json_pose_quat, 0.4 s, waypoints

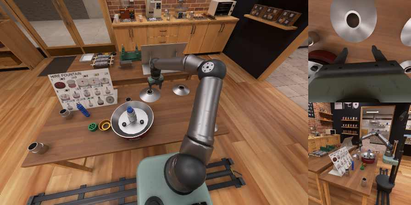R 617 28 131, 0 0 -100, 26 -97 0, 75. Base. Camera 8 138 710, 63 -10 -77, -16 -99 0
{"arm": {"position": [0.617, 0.028, 0.131], "rotation": [0.000, 0.991, 0.131, 0.000], "gripper": 0.075}, "base": [0.000, 0.000, 0.000]}

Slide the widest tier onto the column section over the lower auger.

{"arm": {"position": [0.679, 0.061, 0.105], "rotation": [0.000, 0.992, 0.129, -0.001]}}
